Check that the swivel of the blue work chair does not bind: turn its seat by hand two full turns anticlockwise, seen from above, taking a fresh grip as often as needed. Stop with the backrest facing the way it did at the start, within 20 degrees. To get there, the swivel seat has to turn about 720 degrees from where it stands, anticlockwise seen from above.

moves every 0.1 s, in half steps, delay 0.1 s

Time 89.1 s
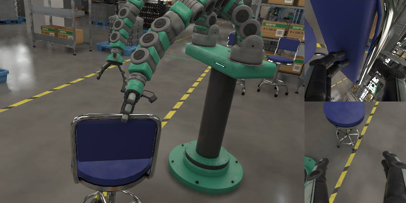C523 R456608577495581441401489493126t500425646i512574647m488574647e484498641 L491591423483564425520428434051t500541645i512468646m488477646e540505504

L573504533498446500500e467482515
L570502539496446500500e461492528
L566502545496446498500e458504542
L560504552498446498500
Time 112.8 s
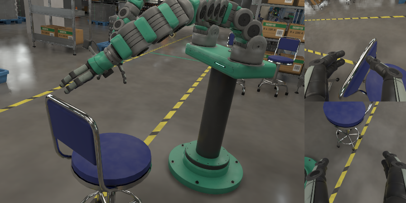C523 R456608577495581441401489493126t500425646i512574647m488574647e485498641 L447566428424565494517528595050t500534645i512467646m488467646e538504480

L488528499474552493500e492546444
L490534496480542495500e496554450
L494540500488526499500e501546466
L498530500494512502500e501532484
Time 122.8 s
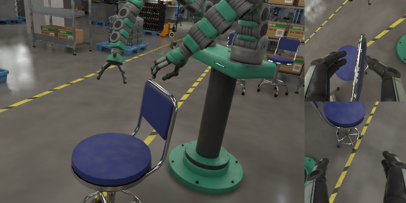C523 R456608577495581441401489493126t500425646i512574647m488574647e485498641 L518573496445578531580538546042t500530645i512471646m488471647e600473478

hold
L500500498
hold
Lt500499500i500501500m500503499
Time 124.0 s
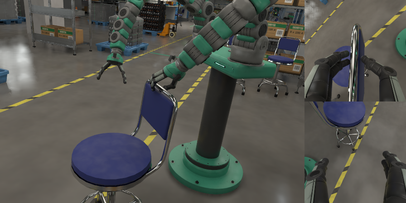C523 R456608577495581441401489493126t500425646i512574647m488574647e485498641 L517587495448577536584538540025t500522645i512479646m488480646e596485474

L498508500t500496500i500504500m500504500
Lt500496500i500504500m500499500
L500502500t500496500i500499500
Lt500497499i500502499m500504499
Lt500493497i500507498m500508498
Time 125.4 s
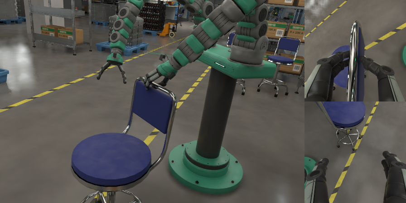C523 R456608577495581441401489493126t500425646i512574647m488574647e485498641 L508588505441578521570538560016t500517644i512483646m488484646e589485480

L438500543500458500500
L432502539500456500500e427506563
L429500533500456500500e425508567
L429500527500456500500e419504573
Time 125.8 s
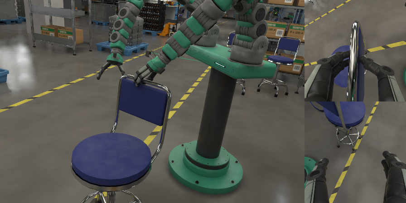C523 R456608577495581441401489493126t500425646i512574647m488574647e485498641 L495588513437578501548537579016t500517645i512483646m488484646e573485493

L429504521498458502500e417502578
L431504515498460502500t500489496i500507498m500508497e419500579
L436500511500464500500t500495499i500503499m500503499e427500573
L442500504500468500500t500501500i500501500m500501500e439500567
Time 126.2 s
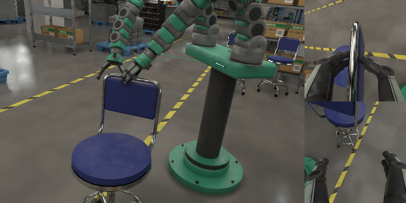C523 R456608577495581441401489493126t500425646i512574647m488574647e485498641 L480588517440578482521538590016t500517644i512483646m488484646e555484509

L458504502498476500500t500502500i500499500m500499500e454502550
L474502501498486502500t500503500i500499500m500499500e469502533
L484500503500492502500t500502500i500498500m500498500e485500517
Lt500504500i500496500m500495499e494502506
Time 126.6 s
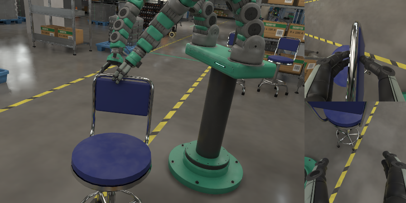C523 R456608577495581441401489493126t500425646i512574647m488574647e485498641 L471588517444578471505538592020t500519645i512482646m488482647e544484521

L498500500500500500500t500509500i500489500m500489499
Li500488501
Lt500506501i500493501
Li500498501m500498501
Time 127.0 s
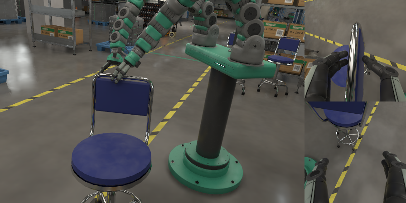C523 R456608577495581441401489493126t500425646i512574647m488574647e485498641 L470588517444578470503538593037t500527645i512473646m488473646e544484521

L500492500t500507500i500495500m500494500
L500484502t500512500i500490500m500489500
L500468504502500502500t500513500i500488500m500487500
L500452504506500504500m500491500
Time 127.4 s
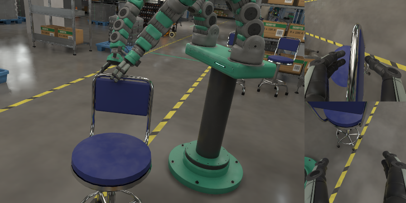C523 R456608577495581441401489493126t500425646i512574647m488574647e485498641 L470587517444578470503538592051t500535646i512466647m488466646e544482522

L500452500520502511500
L502460494537502518500
L501476486549502520500e576520401
L499496484559504518500e564534403
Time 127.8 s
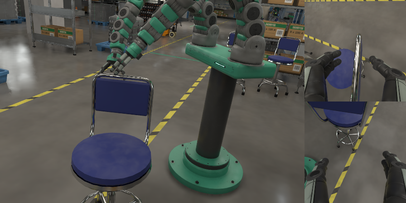C523 R456608577495581441401489493126t500425646i512574647m488574647e485498641 L470577518438576482501524597068t500543646i512458647m488458646e554478513

L501506482561506511500e537526416
L501506480558508506500
L499508480558508496500
L497506482558508490500
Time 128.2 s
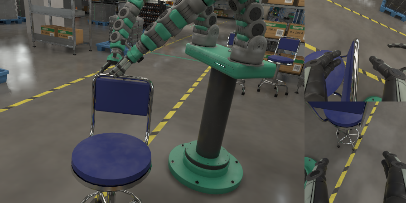C523 R456608577495581441401489493126t500425646i512574647m488574647e485498641 L470576515431571516504482598068t500543646i512458647m488458646e561482497

L497506484553510484500
L497506486549510480500
L500506492539508480500
L498504494525506485500
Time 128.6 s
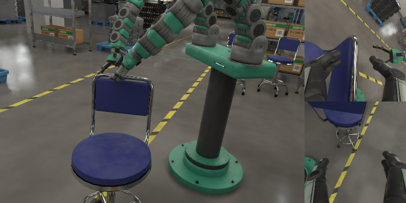C523 R456608577495581441401489493126t500425646i512574647m488574647e485498641 L469577513441565547505444583069t500543646i512458647m488458646e550483489

L500504498514504491500
L500500498
hold
hold
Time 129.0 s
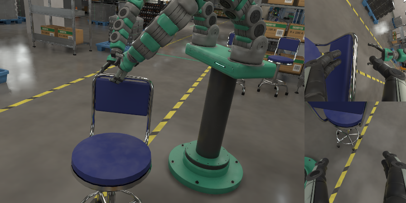C523 R456608577495581441401489493126t500425646i512574647m488574647e485498641 L469577512447563556502434575069t500543646i512458647m488458646e545485487

L500502500
hold
hold
hold
L502510504500502500500t500496500i500504500m500505500
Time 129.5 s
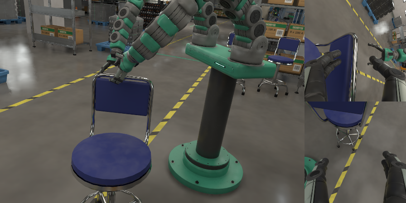C523 R456608577495581441401489493126t500425646i512574647m488574647e485498641 L469578512447563557503434576069t500543646i512458647m488458646e545485487

L502522506t500495500i500505500
L504530508502502500500t500495500i500505500m500505500
L508538510502504500500t500495500i500505500m500505500
L506542510t500495500i500505500m500505500
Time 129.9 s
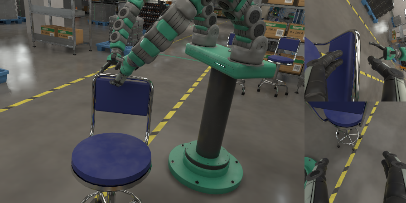C523 R456608577495581441401489493126t500425646i512574647m488574647e485498641 L470583514448562558504434575059t500539646i512462647m488462646e544489487

L502540508t500495500i500505500m500505500
L500530506t500495500i500505500m500505500
L500518504t500495500i500505500m500505500
L500508504t500499500i500505500m500500501
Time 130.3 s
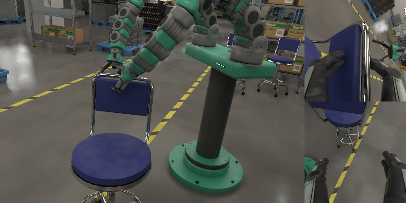C523 R456608577495581441401489493126t500425646i512574647m488574647e485498641 L471590515448562558505434575050t500534646i512468647m488466646e543495486

Li500506500
Li500506500
L500502502t500499500i500506500m500501500
Li500506500
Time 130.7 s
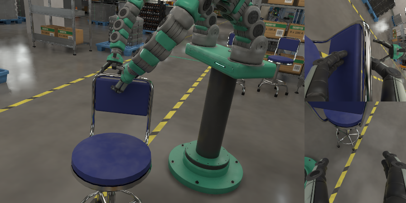C523 R456608577495581441401489493126t500425646i512574647m488574647e485498641 L471591515448563558505434575048t500535646i512474647m488465647e543496487

Li500506500
L492502502500496500500i500506500
L482502501500490500500t500495499i500503499m500503499
L470500499502482500500t500489498i500507498m500507499
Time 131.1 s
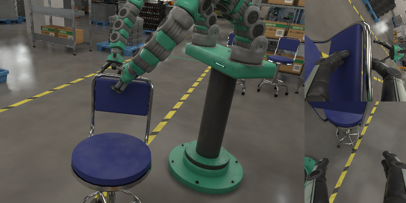C523 R456608577495581441401489493126t500425646i512574647m488574647e485498641 L470591515447563557503435576047t500536646i512478647m488465647e543496487

L456500496502474500500t500484496i500511496m500511498
L444502490500466500500i500512496m500512498
L437500485502460500500
L431502477502456500500
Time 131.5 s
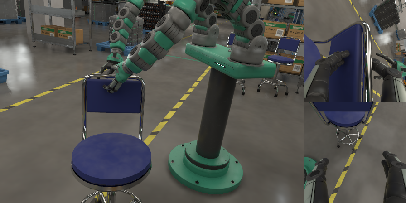C523 R456608577495581441401489493126t500425646i512574647m488574647e485498641 L459591513436563543486435575043t500532645i512479647m488466647e541496491

L429504467502452500500
L432502463504452502500
L436502457504452502500
L438502449504450502500
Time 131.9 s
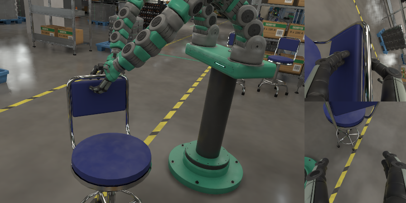C523 R456608577495581441401489493126t500425646i512574647m488574647e485498641 L444591504425564518461436566042t500532645i512479646m488467647e538498500

L441504440504448502500
L451506438504450502500
L457502432504450504500
L463504429504450504500
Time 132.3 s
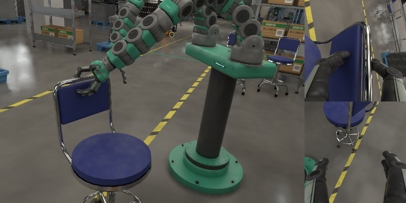C523 R456608577495581441401489493126t500425646i512574647m488574647e485498641 L433591490424564488439436547041t500532644i512480646m488467646e530502513

L471502427504452504500
L477502427504452504500
L483500423502452506500
L491500424502454506500
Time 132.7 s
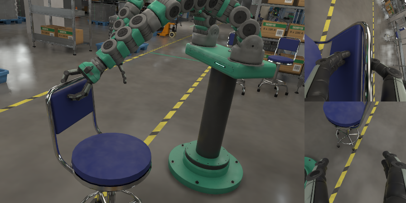C523 R456608577495581441401489493126t500425646i512574647m488574647e485498641 L428591474433564462426436522041t500532644i512480646m488467646e519506522

L497500428502456506500
L501502434502460506500
L505502436502462506500t500490498i500506498m500507499
L510502442502466506500t500496500i500501500m500502500
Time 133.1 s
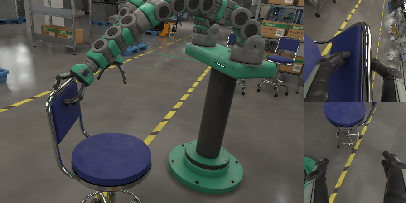C523 R456608577495581441401489493126t500425646i512574647m488574647e485498641 L428591459448564443423436498041t500533645i512481646m488468646e510509524

L510502452500472506500t500499500i500499500m500499500
L509502466500480506500t500500499i500497500m500498500
L505502476500486504500t500500499i500496500m500497500
Lt500500499i500496500m500496500
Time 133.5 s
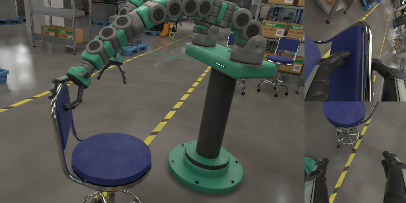C523 R456608577495581441401489493126t500425646i512574647m488574647e485498641 L430591450459563435426435484046t500537645i512480646m488467646e506513522

L502500496t500504500i500492500m500494500
Lt500511501i500482501m500489500
Lt500512501i500481501m500492500
Lt500507500m500496500
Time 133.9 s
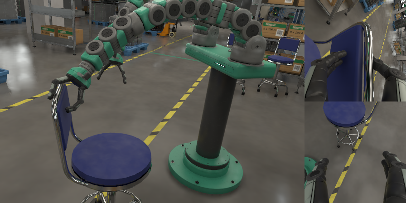C523 R456608577495581441401489493126t500425646i512574647m488574647e485498641 L431591449460563434426435483063t500543645i512468647m488459647e506514522

Lt500500501
L498498502t500496500
L496498502
hold
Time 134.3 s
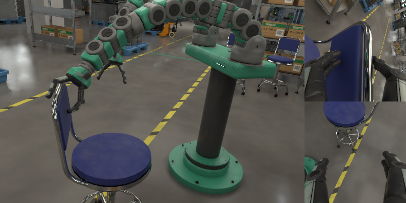C523 R456608577495581441401489493126t500425646i512574647m488574647e485498641 L430591449459563434427434483071t500545646i512458647m488457646e506514522

hold
hold
L504490498t500505500i500494500m500494500
L506478500t500506500i500493500
L508464504
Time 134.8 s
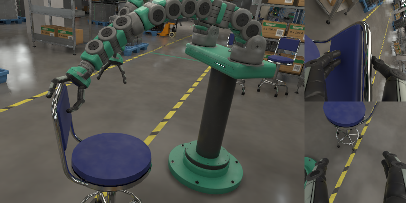C523 R456608577495581441401489493126t500425646i512574647m488574647e485498641 L430590449459563434427434483071t500545645i512457647m488456647e506513522

L512452505t500502500i500498500m500498500
L520438507500502500500t500506500i500494500m500494500e526440505
L528430507502506500500t500511500i500489500m500489500e540428496
L535432513504518498500t500515500i500484500m500484500e559420479
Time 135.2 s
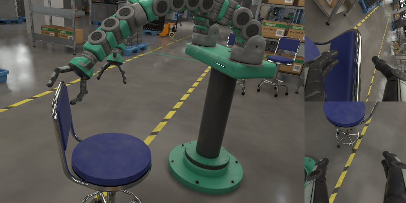C523 R456608577495581441401489493126t500425646i512574647m488574647e485498641 L433579451458562434427434484083t500551645i512451647m488451647e509503523

R500500500 L539430514506530496500t500512501i500485500m500485500e578414463
L545438520506534494500t500509500e588418450
L551444524506536494500t500507500e590418440
L551446526506538494500
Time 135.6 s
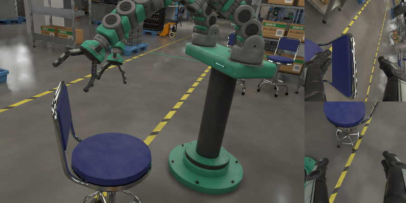C523 R456608577495581441401489493126t500425646i512574647m488574647e484498641 L442565454449566445423436495116t500566646i512433647m488433647e526485516

L555452528506536494500t500501500
L553466524506528494500
L541476516504520496500
L526488509502512498500
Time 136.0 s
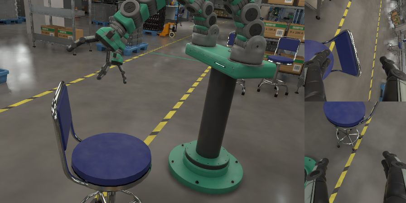C523 R456608577495581441401489493126t500425646i512574647m488574647e484498641 L452555461440569461422439513121t500570646i512432647m488432647e542470506

R500500500
hold
hold
hold
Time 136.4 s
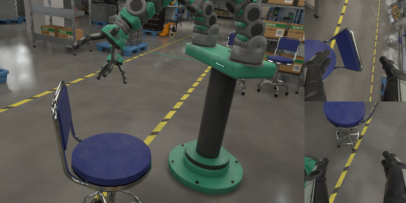C523 R456608577495581441401489493126t500425646i512574647m488574647e485498641 L455553462438570464422440517120t500569646i512432647m488432647e546467504

hold
L502502500
hold
L502502500
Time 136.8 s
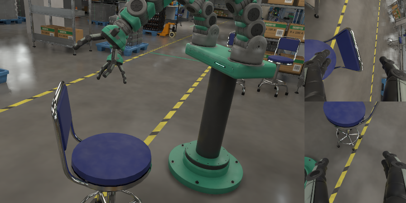C523 R456608577495581441401489493126t500425646i512574647m488574647e485498641 L455554462438570465422440517120t500569646i512432647m488432647e546467504

hold
hold
hold
hold
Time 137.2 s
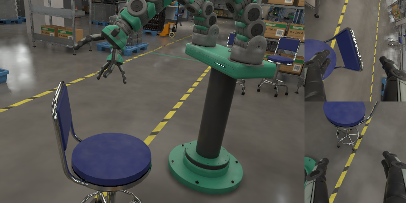C523 R456608577495581441401489493126t500425646i512574647m488574647e485498641 L456554462438570465422440517120t500569646i512432647m488432647e547467503

hold
hold
hold
hold
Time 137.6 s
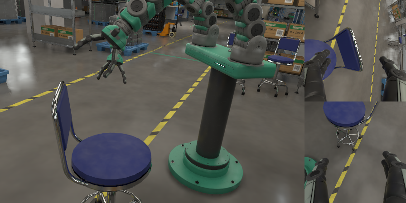C523 R456608577495581441401489493126t500425646i512574647m488574647e485498641 L456554462438570465422440517120t500569646i512432647m488432647e547467503

hold
